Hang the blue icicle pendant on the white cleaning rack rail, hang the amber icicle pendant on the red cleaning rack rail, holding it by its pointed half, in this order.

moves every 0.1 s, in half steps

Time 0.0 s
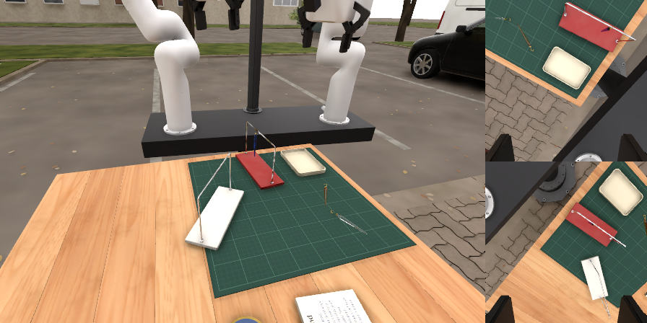C531 R484512416507600502583495445089e406470489 L548521417498600500426499568089e600462511

R500500500500500500491
R501512499503504497500
R506532494508508491474
R507560490514514485500
R509580484519518480476
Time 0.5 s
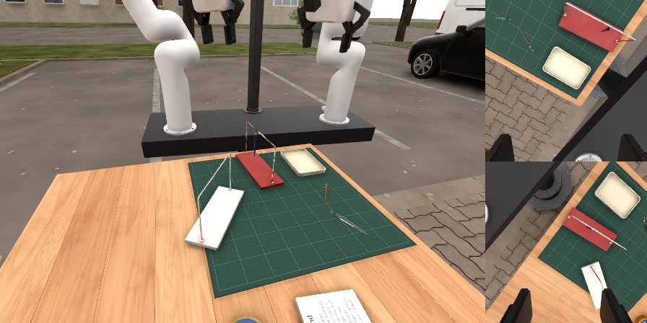C531 R485519415513599507580494440060e406470489 L548521417498600500426499568089e600462511

R512592484522522474500
R512596481523524473481
R511592480523524473500
R508586477523524473492
R505582474523524473500
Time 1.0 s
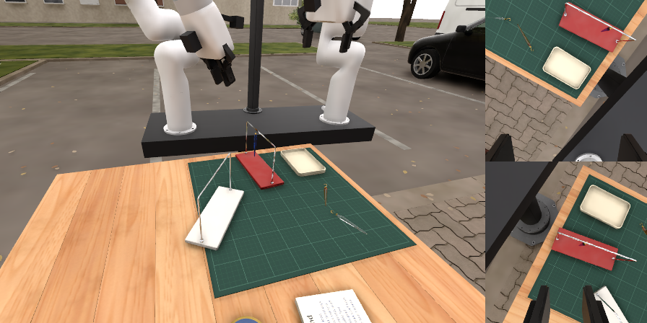C531 R488540410536591522565492425030e407469486 L548521417498600500426499568089e600462511

R502576474522526471500
R501568473522524471500
R498562473523524473500
R502568472523524473500e524490448
R508582477523524473500e538488437
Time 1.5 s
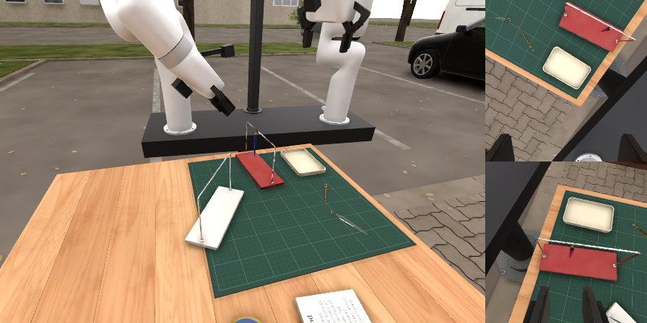C531 R488556404559575529548497412030e412467477 L548521417498600500426499568089e600462511

R515592487519520477500e552488434
R521592498512516484500e565488437
R523576505505510491500e557492452
R517560505501506496500
R510536501500504497500
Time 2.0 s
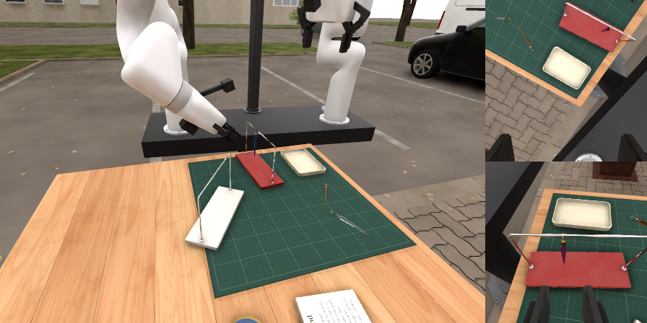C531 R493574404569566530540500408030e425465464 L548521417498600500426499568089e600462511

hold
R501504499
hold
hold
R514520508
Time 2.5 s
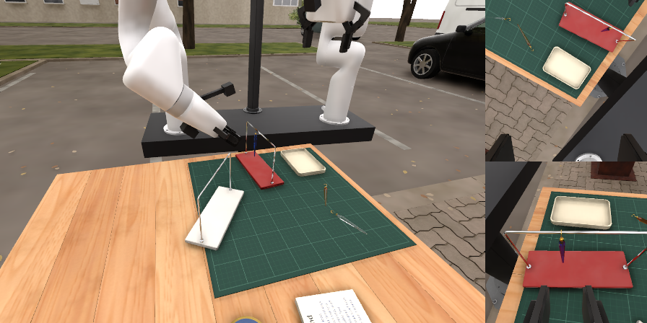C531 R493575404569566529539500408030e424465462 L548521417498600500426499568089e600462511

R532540516
R547556528
R550558526
R552552527
R547542523e493522452
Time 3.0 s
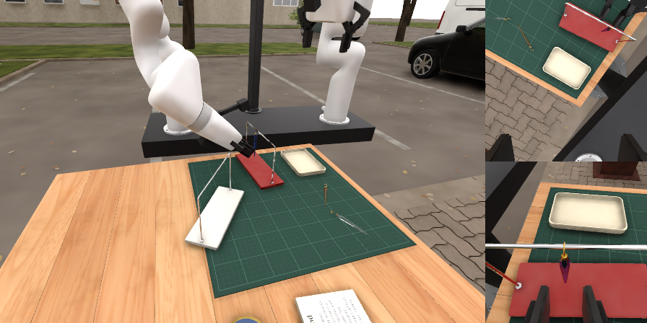C531 R503587410569566530539500408030e418471450 L548521417498600500426499568089e600462511

R540528519
R533520518
R520510508
hold
hold
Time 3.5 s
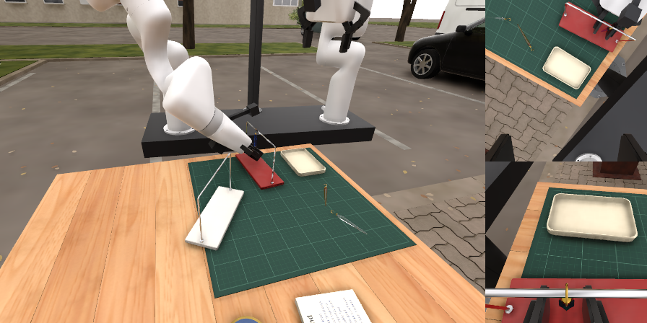C531 R509591413569566529539500408030e418474444 L548521417498600500426499568089e600462511

R500500500500500500469
hold
hold
hold
hold
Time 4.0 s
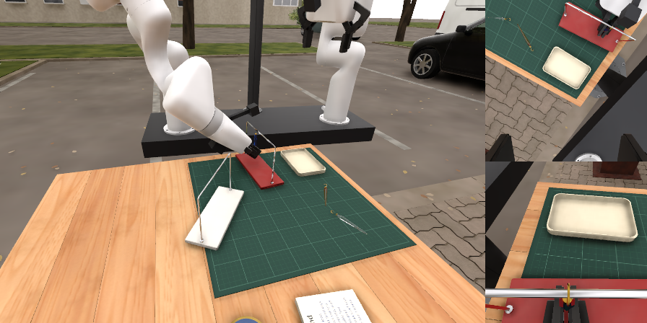C531 R509591412569566529539500408003e418474444 L548521417498600500426499568089e600462511

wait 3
R500496500
R500492500
R499492499
R497494500
R496494499
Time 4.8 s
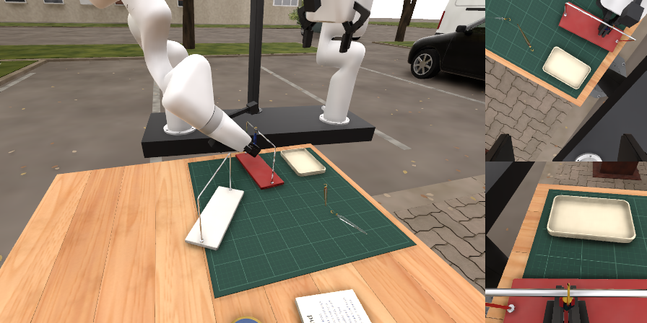C531 R508589412569566529539500408003e419473446 L548521417498600500426499568089e600462511

R494496497
R490498496
R483500492
R469500487
R454500479500502500500
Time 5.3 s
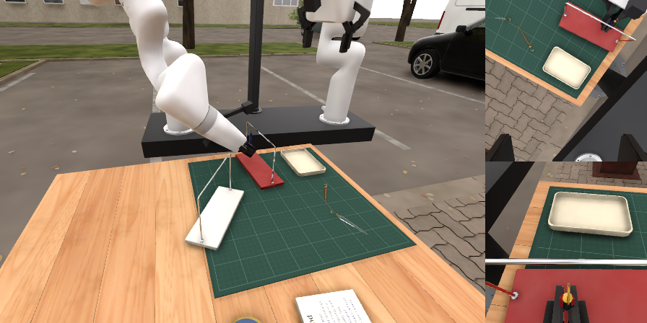C531 R504589410569566529539500408003e418472448 L548521417498600500426499568089e600462511

R438500458500508500500e492496514
R429500438500518500500e489498512
R433500420500528500500e482504505
R443500412501534499500e477510498
R451500406500538500500
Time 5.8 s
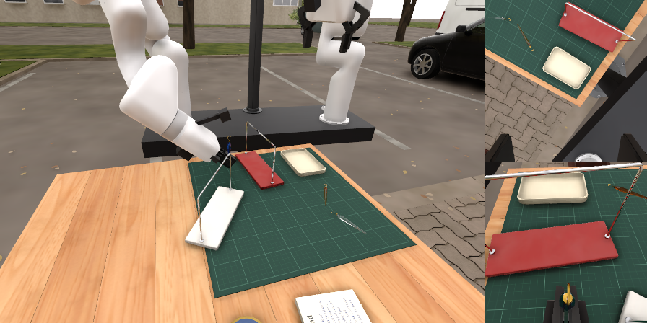C531 R490589394574566516521500402003e414473449 L548521417498600500426499568089e600462511

R449500405500540500500
R449500405499540501500
R448500404499540501500e480514489
R451500406500540500500e483516486
R457500409500538500500e485516483
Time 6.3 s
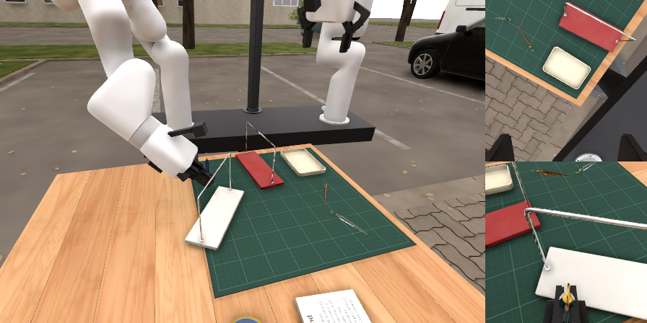C531 R478589371575566492488501401003e409476447 L548521417498600500426499568089e600462511

R478500419500534500500e489520476
R507500432499524501500e496520472
R529500458499514501500e504516473
R531500477
R522500494
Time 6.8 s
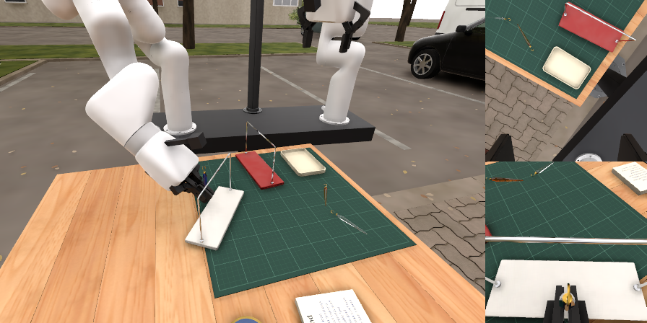C531 R480589359572566481474500403003e408480441 L548521417498600500426499568089e600462511

hold
hold
hold
R508500497
R517500494
R521500492
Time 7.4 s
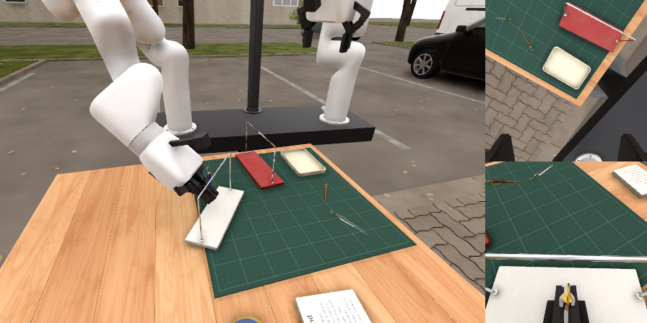C531 R483589359573566480474500403003e409481439 L548521417498600500426499568089e600462511

R518500495
R513502495
R511502497
R508504497
R504506498
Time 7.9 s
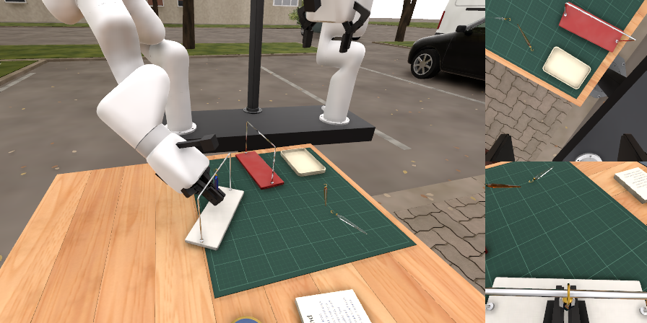C531 R486589358572566481474500403003e410482437 L548521417498600500426499568089e600462511

R501508499
R500508500
hold
hold
hold
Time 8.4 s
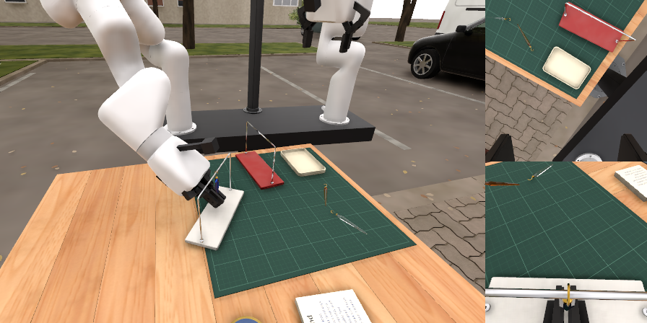C531 R486591358572566480474500403003e409483436 L548521417498600500426499568089e600462511

R500500500500500500518
hold
hold
hold
R496498502
